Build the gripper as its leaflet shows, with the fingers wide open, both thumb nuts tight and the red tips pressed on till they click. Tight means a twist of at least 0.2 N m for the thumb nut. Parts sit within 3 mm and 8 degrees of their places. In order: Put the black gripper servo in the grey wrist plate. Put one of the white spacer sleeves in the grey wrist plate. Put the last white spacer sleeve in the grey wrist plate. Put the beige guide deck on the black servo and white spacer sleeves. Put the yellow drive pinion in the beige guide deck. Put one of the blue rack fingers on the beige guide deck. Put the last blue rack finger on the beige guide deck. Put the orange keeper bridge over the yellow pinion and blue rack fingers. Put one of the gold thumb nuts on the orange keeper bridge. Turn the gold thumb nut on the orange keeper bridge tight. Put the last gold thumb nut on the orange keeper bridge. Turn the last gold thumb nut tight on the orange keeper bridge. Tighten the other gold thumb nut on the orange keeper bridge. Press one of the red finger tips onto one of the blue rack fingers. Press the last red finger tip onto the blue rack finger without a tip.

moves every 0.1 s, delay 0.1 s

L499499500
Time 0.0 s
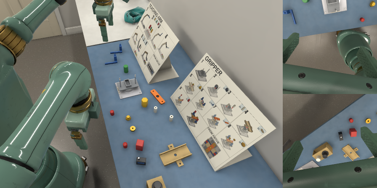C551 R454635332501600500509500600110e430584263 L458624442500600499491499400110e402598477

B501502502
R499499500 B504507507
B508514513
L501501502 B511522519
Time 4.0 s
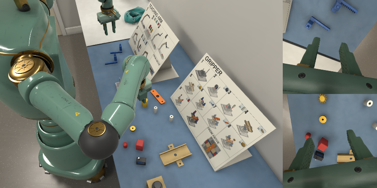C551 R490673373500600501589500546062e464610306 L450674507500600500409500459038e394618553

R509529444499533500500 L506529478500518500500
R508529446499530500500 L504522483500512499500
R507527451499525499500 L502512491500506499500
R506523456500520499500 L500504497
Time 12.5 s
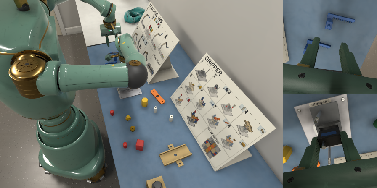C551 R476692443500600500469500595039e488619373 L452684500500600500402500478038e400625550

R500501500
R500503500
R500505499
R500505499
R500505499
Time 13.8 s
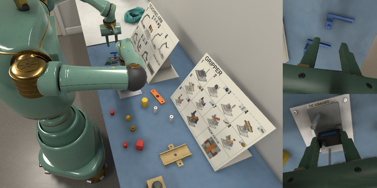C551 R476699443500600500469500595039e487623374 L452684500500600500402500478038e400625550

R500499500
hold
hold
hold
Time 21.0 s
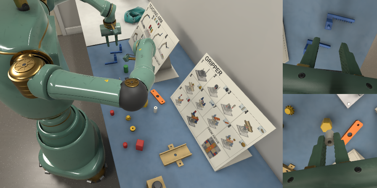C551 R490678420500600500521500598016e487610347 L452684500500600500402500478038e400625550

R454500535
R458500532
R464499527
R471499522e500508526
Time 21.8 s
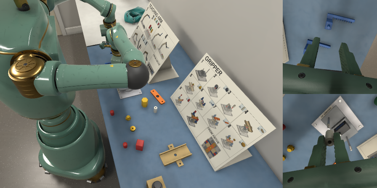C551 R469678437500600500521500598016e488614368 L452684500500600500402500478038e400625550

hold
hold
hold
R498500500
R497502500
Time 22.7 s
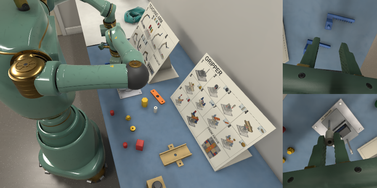C551 R467681437500600500521500598016e488615368 L452684500500600500402500478038e400625550

R499504500
R500505500
R499505499
R499505499
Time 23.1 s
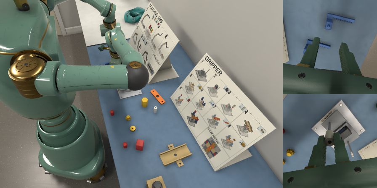C551 R467683437500600500521500598016e488616369 L452684500500600500402500478038e400625550

R500505500
R500503500
hold
hold
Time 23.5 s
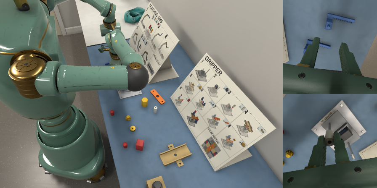C551 R467684437500600500521500598016e488617369 L452684500500600500402500478038e400625550

R499510500
R499521500
R500528500
R500529500
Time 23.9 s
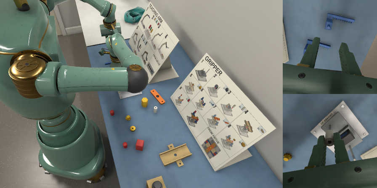C551 R467691437500600500521500598016e488621369 L452684500500600500402500478038e400625550

R499524500
R499517500500500500515
R499509500500500500514
hold
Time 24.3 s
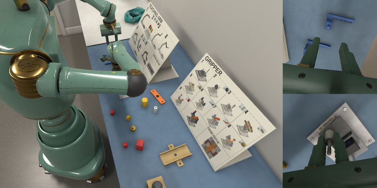C551 R467699437500600500521500598016e487626370 L452684500500600500402500478038e400625550

hold
hold
hold
R500497499
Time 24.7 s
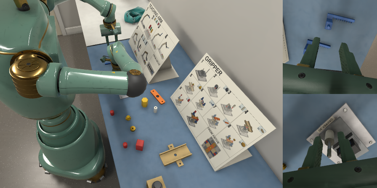C551 R467699437500600500521500598030e487626370 L452684500500600500402500478038e400625550

R500486499
R501472500
R503459500
R509455498
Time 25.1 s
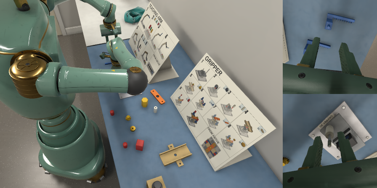C551 R468687437500600500521500598030e488619369 L452684500500600500402500478038e400625550

R526467493e503480485
R545483488500500501509
R554495483
R554498479
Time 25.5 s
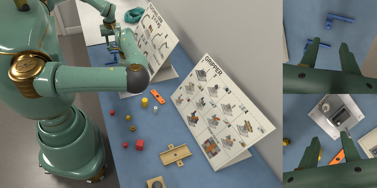C551 R483680433499600500521500598039e489613361 L452684500500600500402500478038e400625550

R548500471
R542501462
R534507456
R526514455
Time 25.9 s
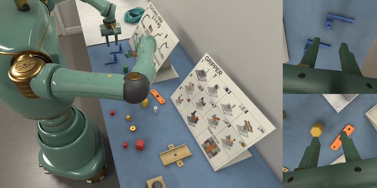C551 R501681418499600500521500598039e487612348 L452684500500600500402500478038e400625550

R518523462
R512528472
R508528481
R506523488
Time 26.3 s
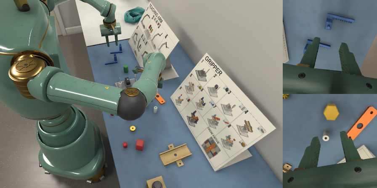C551 R508693405499600500521500598039e485616339 L452684500500600500402500478038e400625550

R503514493
hold
hold
hold
R508509497
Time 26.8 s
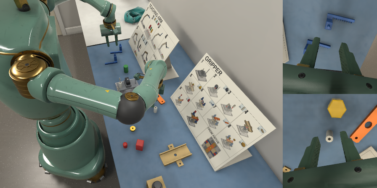C551 R509695403500600500521500598039e485618338 L452684500500600500402500478038e400625550

R515520493
R512525494
R504523498500500499500
R500515500
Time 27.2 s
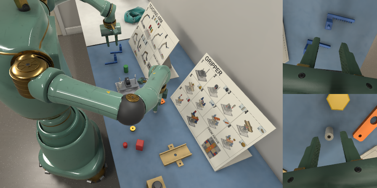C551 R513705401500600500521500598039e485623340 L452684500500600500402500478038e400625550

R499507500
hold
hold
hold
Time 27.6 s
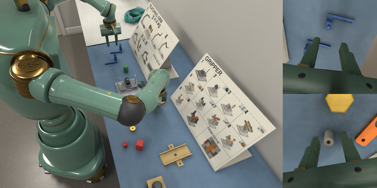C551 R513707402500600500521500598039e484624340 L452684500500600500402500478038e400625550

R500499500500500500469
hold
hold
hold
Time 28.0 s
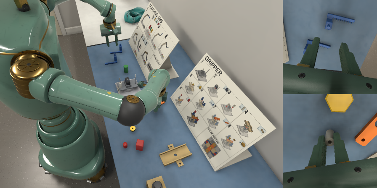C551 R513706402500600500521500598015e485624340 L452684500500600500402500478038e400625550

R499494500
R499483500
R500472500
R500465500
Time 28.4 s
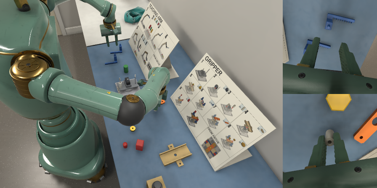C551 R513698402500600500521500598015e485621339 L452684500500600500402500478038e400625550

R499471500
R499485499
hold
R500500500
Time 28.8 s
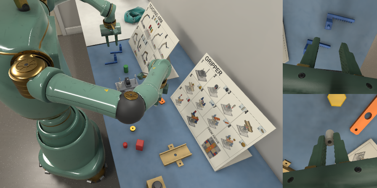C551 R513693401500600500521500598015e485616338 L452684500500600500402500478038e400625550

hold
hold
R495489508500508500500
R489479517500517500500
R484473524500527500500
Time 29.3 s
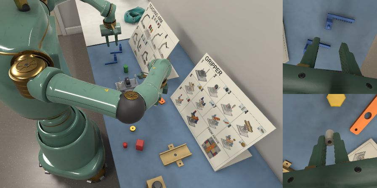C551 R512690404500600500529500596015e485615339 L452684500500600500402500478038e400625550

R482474526500533500500
R482478527500536500500
R482484527500536500500
R480491528500537500500e504508521
